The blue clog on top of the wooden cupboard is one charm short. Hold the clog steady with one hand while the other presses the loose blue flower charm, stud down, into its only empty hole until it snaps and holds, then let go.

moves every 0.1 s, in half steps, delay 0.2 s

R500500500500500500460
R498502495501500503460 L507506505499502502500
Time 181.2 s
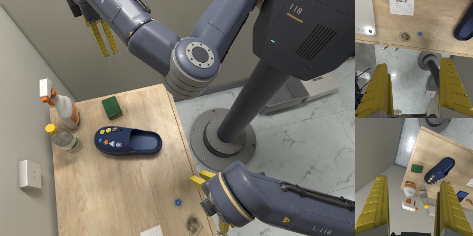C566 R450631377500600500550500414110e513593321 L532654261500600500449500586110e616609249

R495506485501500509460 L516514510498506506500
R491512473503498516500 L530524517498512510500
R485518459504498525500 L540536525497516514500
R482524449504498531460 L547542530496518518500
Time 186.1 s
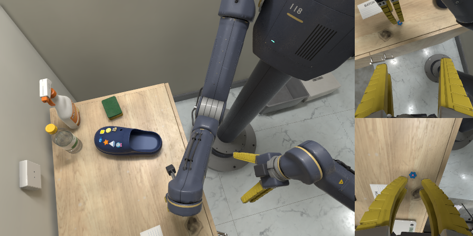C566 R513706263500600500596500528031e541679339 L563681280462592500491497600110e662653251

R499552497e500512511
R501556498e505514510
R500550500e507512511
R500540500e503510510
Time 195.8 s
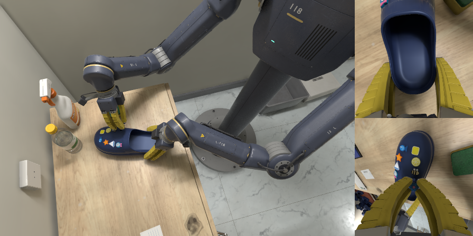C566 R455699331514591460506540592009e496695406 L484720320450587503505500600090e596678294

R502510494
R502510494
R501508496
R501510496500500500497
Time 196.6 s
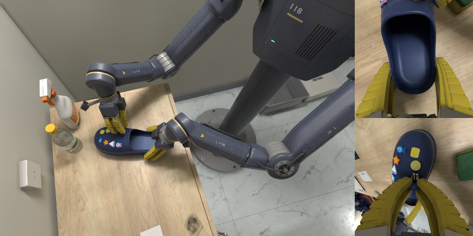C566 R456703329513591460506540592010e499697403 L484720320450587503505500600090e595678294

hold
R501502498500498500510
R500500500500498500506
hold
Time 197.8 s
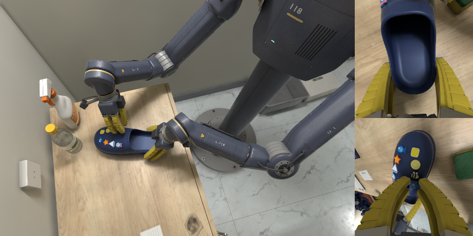C566 R455701330514591460505540592019e497696405 L484720320450587503505500600090e596678294

hold
R506498500499500496488
R513498500498498493500
R515496501499496491500
R515496501500496489500
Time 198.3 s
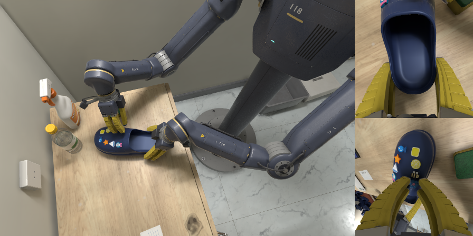C566 R456701330516590460506540591019e497696405 L484720320450587503505500600090e596678294

R511500500500496494500
R507504498
R505506498501498498500
R503508497
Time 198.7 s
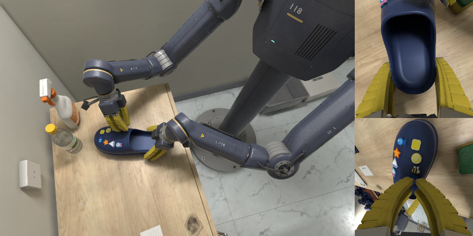C566 R459701330521589460505540592005e497696405 L484720320450587503505500600090e596678294

R502510494
R502514494
R503516492500500500497
R503520492
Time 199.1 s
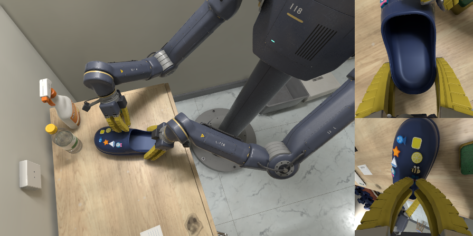C566 R459702330522589460505540592004e497696405 L484720320450587503505500600090e595678294

R503522491
R503524491501500498506
R506528489
R506530489
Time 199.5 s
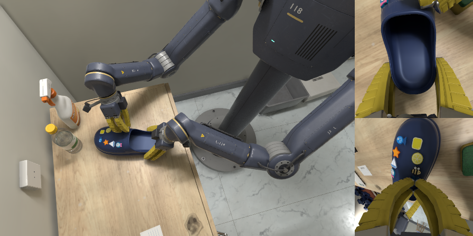C566 R459703329521589460505540591000e498697404 L484720320450587503505500600090e595678294

R504532489
R505536487
hold
R504532489
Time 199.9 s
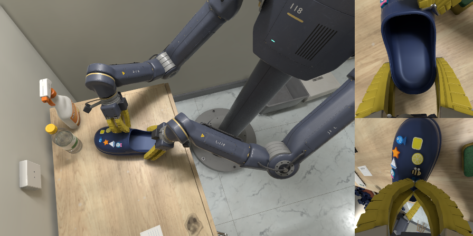C566 R459704329521589459506541591000e499697403 L484720320450587503505500600090e595678294

R502522494
R500508500
R497490508
R493472514499500502500
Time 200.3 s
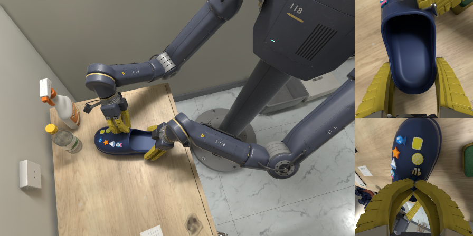C566 R459703329521589459505540591000e498697404 L484720320450587503505500600090e596678294

R482454521498506510500
R472444526498510518500 L501500498
R475456521496508516500
R488480510499504508500
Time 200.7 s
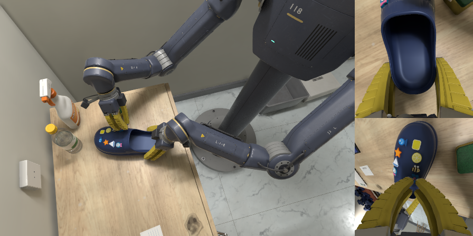C566 R457696332515590459506541591004e494694408 L484720320450587503505500600090e596678294

R497496501 L500500500
hold
R500500500500500500540 L500500500500500500518
R501498503499500502540
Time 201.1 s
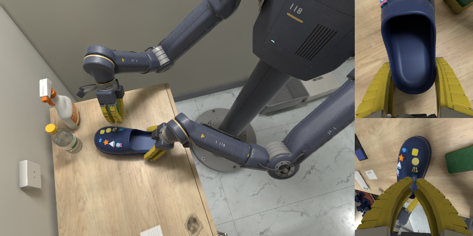C566 R454692334509590458506542591004e493694409 L484720319450587503505500600090e596678294

R501496503499500502540
R503492503497500501540
R502490505497500503540
R504488506496500505534
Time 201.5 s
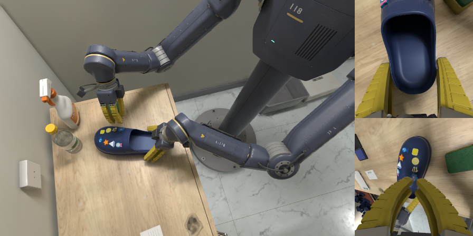C566 R454691335508590457506542590019e493694409 L484720320450587503506500600110e596678294

R504486508495500507500 L502496501
R505482508495500507500 L506486500
R507480509495500507500 L513472498
R505480508494500506500 L520458499
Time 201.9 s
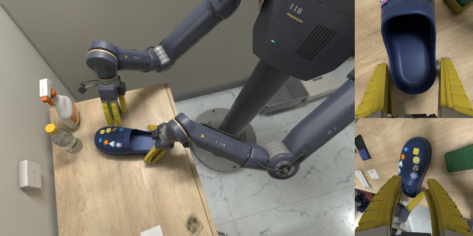C566 R455688336505589454504545589061e494695411 L484719320450587503506500600110e596677293

R505480508494500506500 L526446499
R505482508495500507500 L530436500
R504486508496500505500 L533430501
R502488505497500503500 L535430502
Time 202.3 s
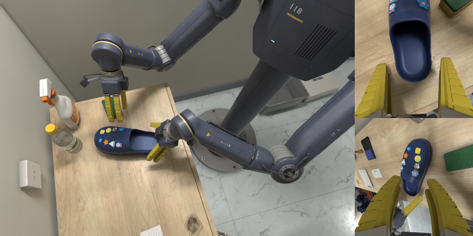C566 R456684338500587451501549587061e495695412 L489709319450587503505500600110e598675288

R503490503497500503500 L532436505
R503494503 L525452503
R501498503499500502500 L516472504
R500498500 L506488502
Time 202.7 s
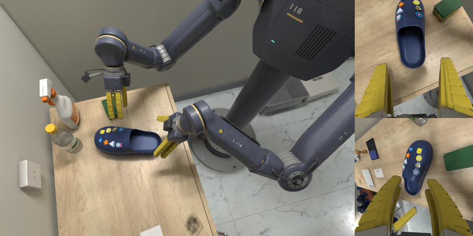C566 R457681340497586448500552586061e496696413 L496695320450586503505500600110e600670282

L500496500
hold
hold
hold
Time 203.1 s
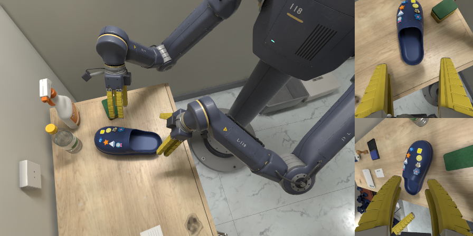C566 R457681340497586448500552586061e496696413 L497692320450587503505500600110e599669281

hold
hold
hold
hold
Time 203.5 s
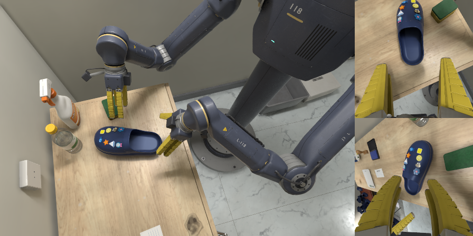C566 R457681340497586448500552586061e496696413 L497692320450587503506500600110e599669281

hold
hold
hold
hold
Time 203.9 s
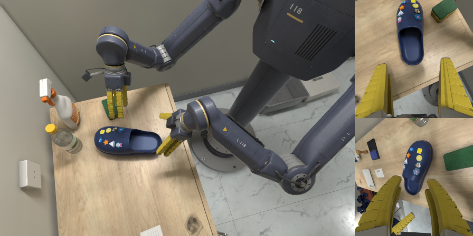C566 R457681340497586448500552586061e496696413 L497692320450587503506500600110e599669281

done
